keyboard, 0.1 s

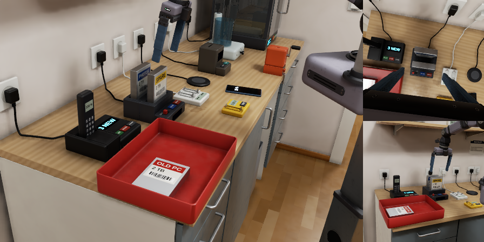R -29 357 1164, -18 98 7, 39 0 92, 128. Camera 589, 3 46 89, 100 -6 0

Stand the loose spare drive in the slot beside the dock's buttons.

esc
